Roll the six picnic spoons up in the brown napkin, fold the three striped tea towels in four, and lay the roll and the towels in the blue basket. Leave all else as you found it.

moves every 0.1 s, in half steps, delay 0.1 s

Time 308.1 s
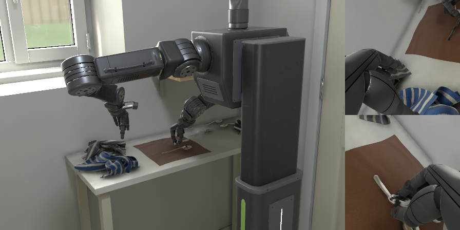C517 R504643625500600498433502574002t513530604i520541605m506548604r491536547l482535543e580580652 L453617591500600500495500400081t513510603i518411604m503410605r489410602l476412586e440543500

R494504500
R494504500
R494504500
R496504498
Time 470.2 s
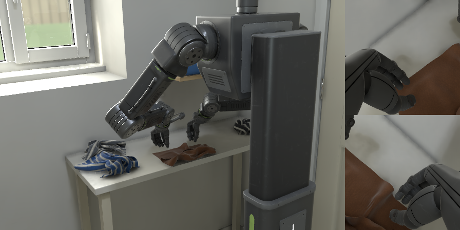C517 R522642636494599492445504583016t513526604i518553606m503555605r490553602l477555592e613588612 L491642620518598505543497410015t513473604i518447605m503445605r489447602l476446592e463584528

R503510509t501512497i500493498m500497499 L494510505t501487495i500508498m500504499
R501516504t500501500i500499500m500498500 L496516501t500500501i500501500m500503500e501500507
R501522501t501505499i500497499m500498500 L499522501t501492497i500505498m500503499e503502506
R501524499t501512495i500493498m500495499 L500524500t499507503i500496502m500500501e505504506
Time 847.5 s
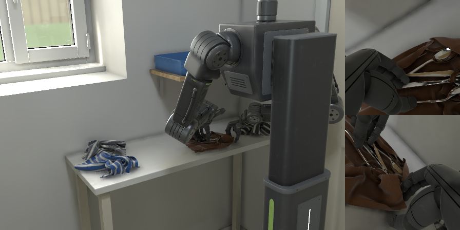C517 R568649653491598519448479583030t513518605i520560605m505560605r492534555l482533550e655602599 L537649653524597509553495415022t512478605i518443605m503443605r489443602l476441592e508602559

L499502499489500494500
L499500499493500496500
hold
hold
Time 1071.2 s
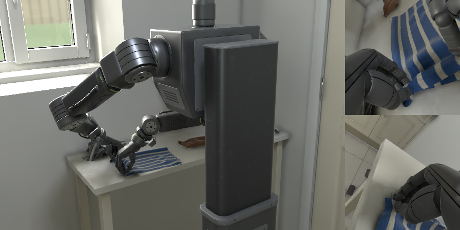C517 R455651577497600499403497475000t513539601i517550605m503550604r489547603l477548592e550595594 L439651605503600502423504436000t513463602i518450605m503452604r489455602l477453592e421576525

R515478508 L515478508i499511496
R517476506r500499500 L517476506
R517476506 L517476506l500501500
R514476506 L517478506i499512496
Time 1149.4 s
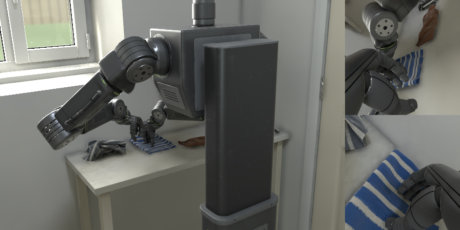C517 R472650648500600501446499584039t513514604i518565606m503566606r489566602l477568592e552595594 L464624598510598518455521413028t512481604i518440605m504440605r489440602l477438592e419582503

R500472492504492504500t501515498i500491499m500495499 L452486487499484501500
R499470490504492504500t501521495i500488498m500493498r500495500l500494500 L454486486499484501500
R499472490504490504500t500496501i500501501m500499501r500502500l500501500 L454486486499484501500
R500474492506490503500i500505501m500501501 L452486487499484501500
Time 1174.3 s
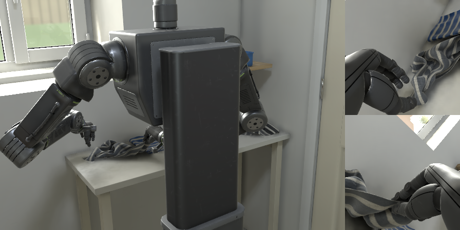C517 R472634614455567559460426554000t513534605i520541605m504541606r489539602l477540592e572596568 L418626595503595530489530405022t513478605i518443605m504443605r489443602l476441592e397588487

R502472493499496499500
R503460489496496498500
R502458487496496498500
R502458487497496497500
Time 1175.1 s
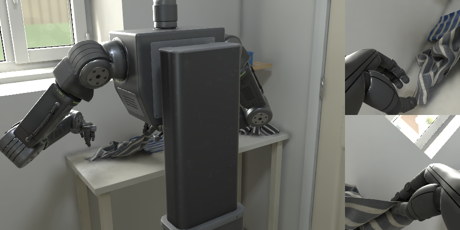C517 R472622611455570555456429554000t513534605i520541605m504541606r489539602l477540592e576592570 L418626595503595530489530405022t513478605i518443605m504443605r489443602l476441592e397588487

hold
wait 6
R500500497
hold
hold
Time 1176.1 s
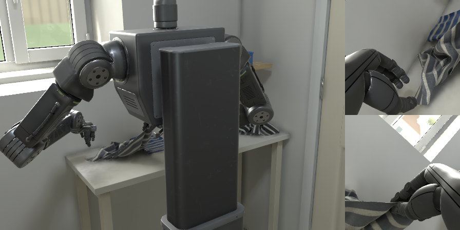C517 R472620610454571554454429554000t513534605i520541605m504541606r489539602l477540592e578591571 L418626595503595530489530405022t513478605i518443605m504443605r489443602l476441592e397588487

R499482499
R496466498500498500500
R496452498500496500500
R496450498500496500500e504480524
R496450498500496500500
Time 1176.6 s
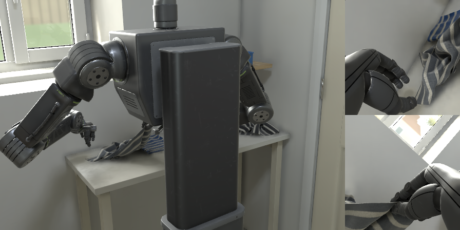C517 R472616610454571553454429554000t513534605i520541605m504541606r489539602l477540592e578590573 L418626595503595530489530405022t513478605i518443605m504443605r489443602l476441592e397588487

R494450497501496501500
R496450498501494501500
R496450498
R496450498500496500500
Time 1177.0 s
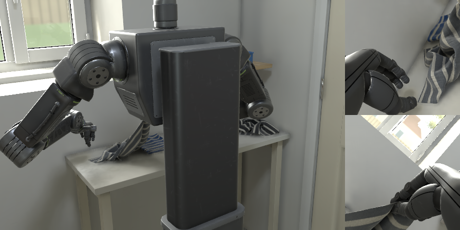C517 R471607610452571552453429552000t513534605i520541605m504541606r489539602l477540592e578587576 L418626595503595530489530405022t513478605i518443605m504443605r489443602l476441592e397588487

R494452497500496500500
R496466498
hold
hold
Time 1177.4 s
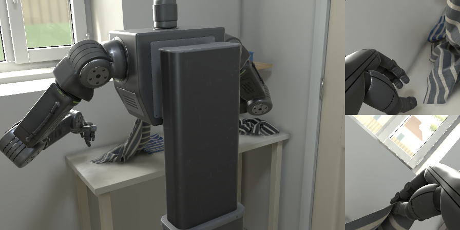C517 R470600609451571551451429551000t513534605i520541605m504541606r489539602l477540592e578585579 L418626595503595530489530405022t513478605i518443605m504443605r489443602l476441592e397588487

hold
hold
hold
hold
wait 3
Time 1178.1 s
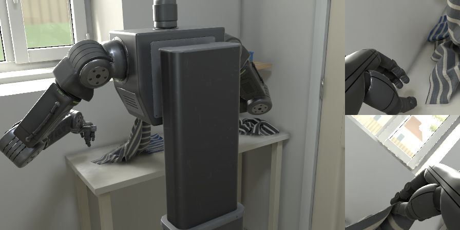C517 R469599610451571551451429551000t513534605i520541605m504541606r489539602l477540592e578584579 L418626595503595530489530405022t513478605i518443605m504443605r489443602l476441592e397588487

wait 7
R500498497 L499498499
R497498497 B499499500
R493498498 L493498498 B498497500
R492498500 L490498498 B497496500
R489498500 L487498501 B496495500
R484498501 L484498501 B495494500
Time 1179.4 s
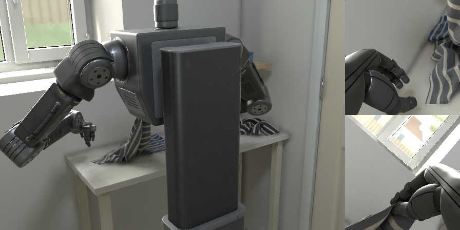C517 R469599609451571551451429551000t513534605i520541605m504541606r489539602l477540592e579585579 L418626595503595530489530405022t513478605i518443605m504443605r489443602l476441592e398588487

R479498501 L479498501 B494492500
R476498501 L476498501 B494491500
R473500501 L473498501 B493490500
R470500501 L470498501 B492490500
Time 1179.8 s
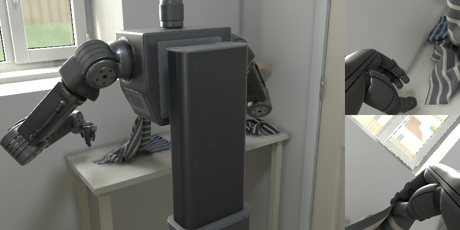C517 R470599610451571551451429551000t513534605i520541605m504541606r489539602l477540592e579587579 L418626595504595530489530405022t513478605i518443605m504443605r489443602l476441592e400586487

R467500500e466510510 L467498500 B491489500
R466498499e464510512 L466498502 B491488500
R465496500 L465500500 B491488500
R465498503 L462500503 B490487500
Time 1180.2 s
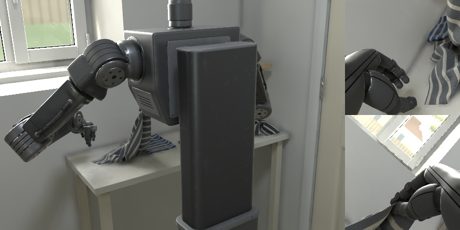C517 R470599609451571551451429551000t513534605i520541605m504541606r489539602l477540592e579589580 L418626595504595530489530405022t513478605i518443605m504443605r489443602l476441592e404583486

R462498503 L462498503 B490487500
R460500502 L460498502 B489486500
R460498502 L460496502 B489487500
R460498502 L460498502 B490487500
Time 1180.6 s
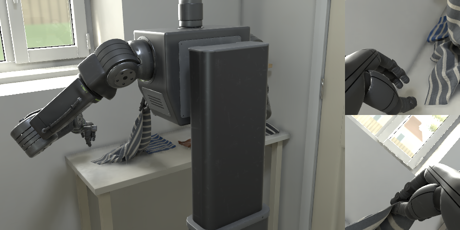C517 R470599609451571551451429551000t513534605i520541605m504541606r489539602l477540592e579592580 L419626595503595530489530405022t513478605i518443605m504443605r489443602l476441592e408580486

R460498502 L460498502 B490487500
R460498502 L462500503 B490487500
R463500502 L462498503 B490487500
R466498502 L463496502 B491488500
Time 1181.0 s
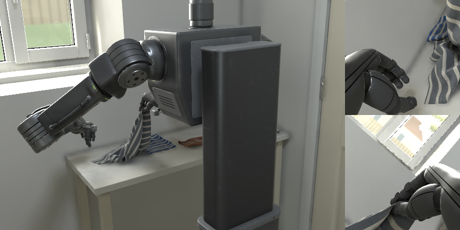C517 R470599609451571551451429551000t513534605i520541605m504541606r489539602l477540592e578594579 L418626595504595530489530405022t513478605i518443605m504443605r489443602l476441592e413577486

R466498502 L466498502 B491488500
R469498502 L469500502 B492489500
R470498501e469498508 L472500502 B492490500
R474498502 L473498501 B493491500
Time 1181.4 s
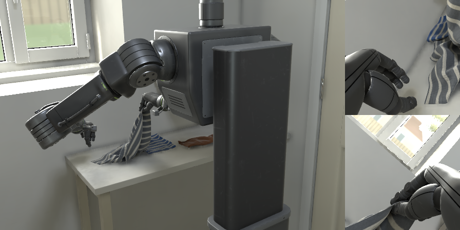C517 R470599609451571551451429551000t513534605i520541605m504541606r489539602l477540592e578595579 L418626595504595530489530405022t513478605i518443605m504443605r489443602l476441592e418576487

R477498499 L477498499 B494492500
R480498499 L480498499 B495493500
R484498501 L484498501 B496495500
R487498501 L487498501 B497496500
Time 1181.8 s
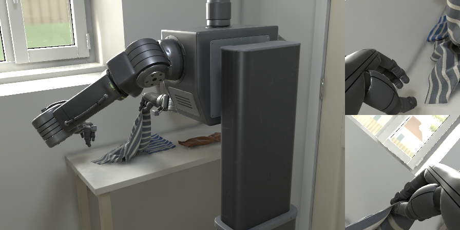C517 R470599609451571551451429551000t513534605i520541605m504541606r489539602l477540592e578595579 L418626595503595530489530405022t513478605i518443605m504443605r489443602l476441592e422575488

R492498500 L492498500 B498497500
L494498500 B498498500
R499498499
hold
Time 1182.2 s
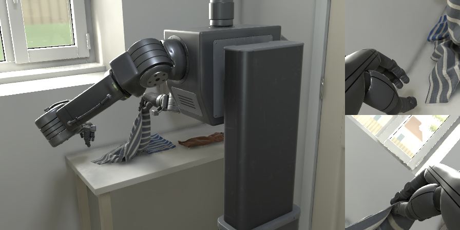C517 R469599609451571551451429551000t513534605i520541605m504541606r489539602l477540592e578595579 L418626595503595530489530405022t513478605i518443605m504443605r489443602l476441592e424575488

hold
R501500499
hold
hold
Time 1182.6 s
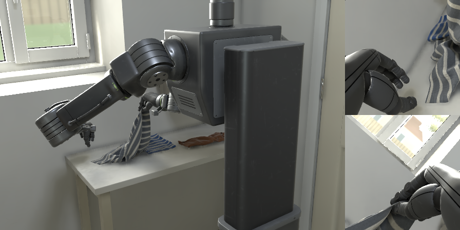C517 R469599609451571551451429551000t513534605i520541605m504541606r489539602l477540592e578595579 L417626595503595530489530405022t513478605i518443605m504443605r489443602l476441592e424575488

hold
L510500493503486497500
L517502486506474495500
L525502482509466492500
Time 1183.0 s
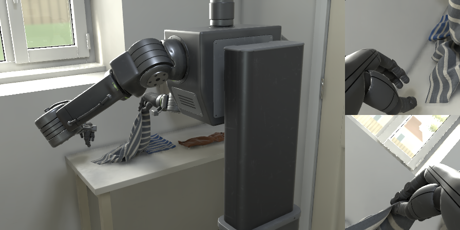C517 R469599609451571551451429551000t513534605i520541605m504541606r489539602l477540592e578595579 L418626594503595531493531405022t513478605i518443605m504443605r489443602l476441592e424575488

L527500482512464492500
L527500482513462490500
L525502482512462492500
L525502482512462492500
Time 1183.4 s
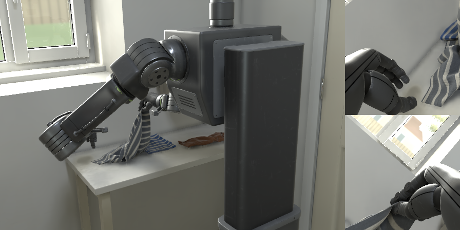C517 R469599609451571551451429551000t513534605i520541605m504541606r489539602l477540592e578595579 L422627592501593537515537408022t513478605i518443605m504443605r489443602l476441592e428582481

L522502482512462492500
L522502482512460492500
L523502481512460492500t500501500r500499500
L525504482509460492500
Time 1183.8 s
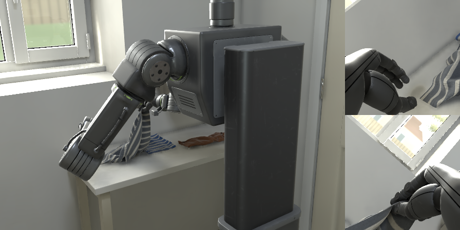C517 R469599609451571551451429551000t513534605i520541605m504541606r489539602l477540592e578595579 L426627589497590543538541417022t513478605i518443605m504443605r489443602l476441592e441594476

L525504482509462492500
L525504482510462493500
L525504482512462492500i500499500m500499500
L526502484512462492500
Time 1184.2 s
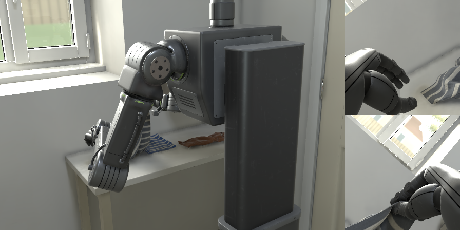C517 R469599609451571551451429551000t513534605i520541605m504541606r489539602l477540592e578595579 L429628586491588547557543431023t513479605i518443605m504443605r489442602l476441592e458604475

L526504484510462490500e594526513
L527504485509462492500e580518512
L527504488510462490500e568512513
L530506494513466488500e558508512
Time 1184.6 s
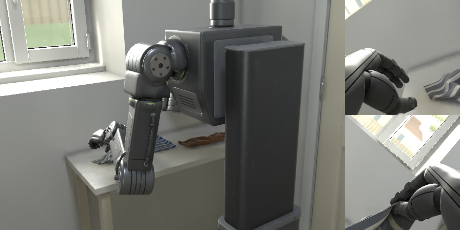C517 R469599609451571551451429551000t513534605i520541605m504541606r489539602l477540592e578595579 L433629583485585550574543448024t513479605i518442605m504442605r489442602l476441592e474609476

L531510501517472484500e545504510
L534514507522476479500e535502508
L535516511526478478500e528502509
L536518512525480477500e525502509
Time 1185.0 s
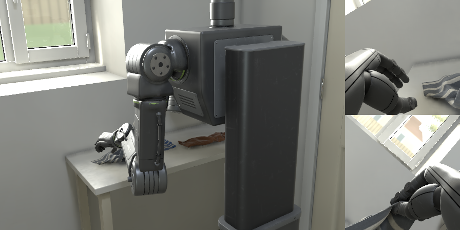C517 R469599609451571551451429551000t513534605i520541605m504541606r489539602l477540592e578595579 L438630584484581556586539467024t513479605i518442605m504442605r489442602l476441592e483610478

L536518512526480475500e522500509
L538520514526482475500e521500510
L538520514526482475500e519500512
L536520515525480477500e518500513
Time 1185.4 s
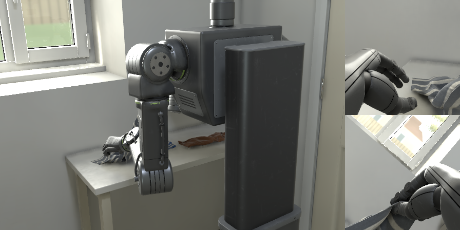C517 R469599609451571551451429551000t513534605i520541605m504541606r489539602l477540592e578595579 L445634587488574567594530483024t513479605i518442605m504442605r489442602l476441592e487610479

L536518515525480477500e514498515
L536518515526480475500e512498516
L535518514525482477500e510498513
L524512508517488484500e507500510
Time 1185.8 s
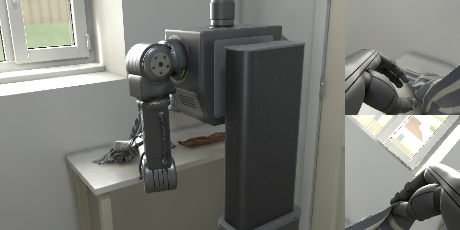C517 R469599609451571551451429551000t513534605i520541605m504541606r489539602l477540592e578595579 L451637590490564576598518498024t513479605i518442605m504442605r489442602l476441592e490610481

Le503500506
L504500499
hold
hold
hold
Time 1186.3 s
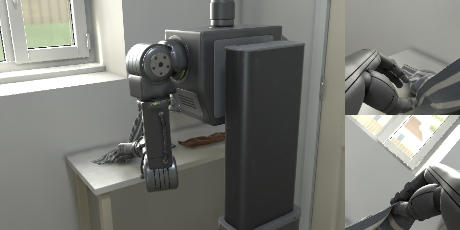C517 R469599609451571551451429551000t513534605i520541605m504541606r489539602l477540592e578595579 L453638591490560579599513503024t513479605i518442605m504442605r489442602l476441592e491610482

L500500500
L498504504e491500508
L498506507e487500512
L498508510e484500512
L498508510e487498512
L500508508e487498512
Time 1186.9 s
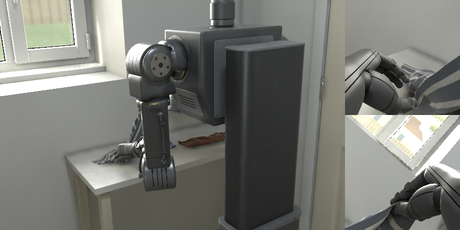C517 R469599609451571551451429551000t513534605i520541605m504541606r489539602l477540592e578595579 L453639592490560579599513503024t513479605i518442605m504442605r489442602l476441592e490610484

L500506508e487498512
L500506508e487498512
L498508510e488498514
L498508510e487498515
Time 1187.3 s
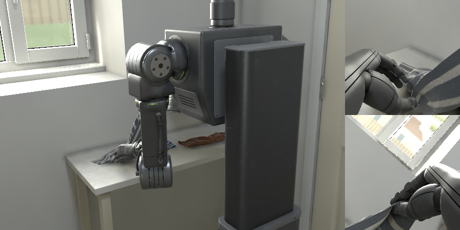C517 R469599609451571551451429551000t513534605i520541605m504541606r489539602l477540592e578595579 L453641594490560579599513503024t513479605i518442605m504442605r489442602l476441592e487610486

L498508510501498499500e487498515
L500508508e487498512
L500508508e488498514
L500508508e488498514
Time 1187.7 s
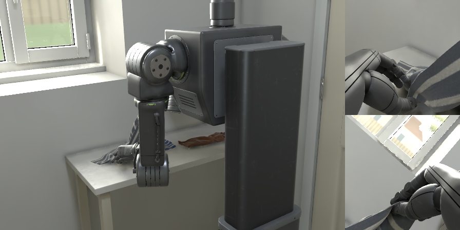C517 R469599609451571551451429551000t513534605i520541605m504541606r489539602l477540592e578595579 L453642596489560579599512504024t513479605i518442605m504442605r489442602l476441592e485609488

L500508508e488498514
L500508508
L501506510
L501506510
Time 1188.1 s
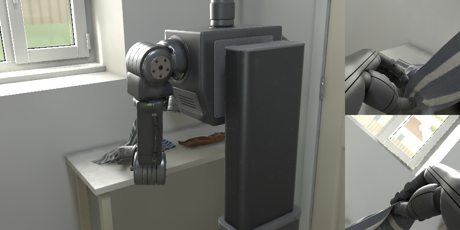C517 R469599609451571551451429551000t513534605i520541605m504541606r489539602l477540592e578595579 L452644598489560579599512504024t513479605i518442605m504442605r489442602l476441592e484609490

L504506510
L503506509
L503506509
L501506510
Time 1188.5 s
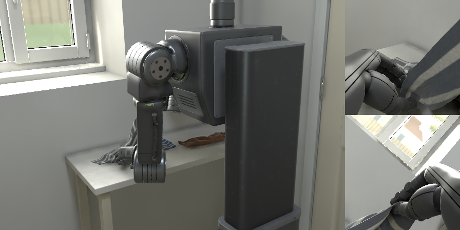C517 R469599609451571551451429551000t513534605i520541605m504541606r489539602l477540592e578595579 L453645600490560579599512504024t513479605i518442605m504442605r489442602l476441592e484609492

L503506509
hold
hold
hold
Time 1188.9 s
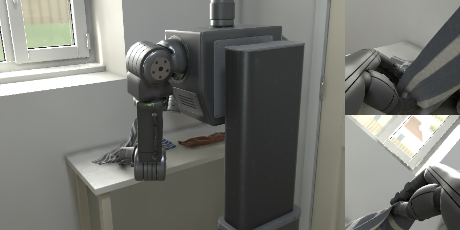C517 R469599609451571551451429551000t513534605i520541605m504541606r489539602l477540592e578595579 L453646602489560579599512504024t513479605i518442605m504442605r489442602l476441592e484608494

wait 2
Lt500499500i500501500l500501500
L499500499t500498500r500505500l500504500
L497500497t501490498i500505499m500502500r500506500l500505500
L494500497t501483495i500509498m500504499
L494498497t502479493i499511497m500506498r500503500l501503500
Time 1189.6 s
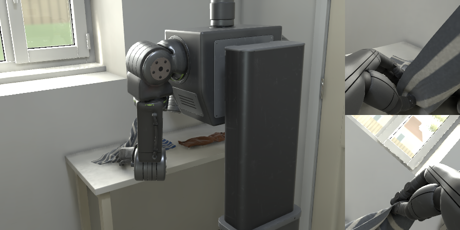C517 R469599609451571551451429551000t513534605i520541605m504541606r489539602l477540592e578595579 L453647602489560579599512504016t513473604i518445605m504443605r489447602l476445592e484608494

Lm500505498r500502500l501503500
L496498498499502501500i500506498m500504499r500503500
L496498498m500503500l500503500
L494498497t501492497i500507498r500503500
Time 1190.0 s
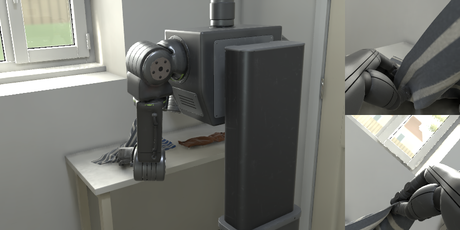C517 R469599609451571551451429551000t513534605i520541605m504541606r489539602l477540592e578595579 L452647602490560579599513503000t513462600i518450604m504449603r489450602l477448592e483608494

L497498497500500500500i499508498m500502500l500502500
Lt501492497m500502500r500502500l500502500
Lt501491496i499509497m500503499r500502500l500502500
Li500510497l500502500
Lt502490496r500502500
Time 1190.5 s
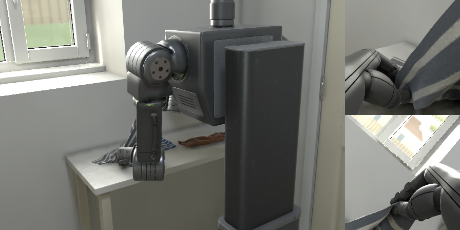C517 R469599609451571551451429551000t513534605i520541605m504541606r489539602l477540592e578595579 L451646601490561579599513503000t513461601i517451605m504452603r489453602l477451592e483608494

Lm500502500
Lm500503500l500501500
Lt501489495i499510496r500501500
Li499511496m500503499r500501500l500502500
hold
Lr500501500
L497496497m500503499
L485484487498506510500e472500485
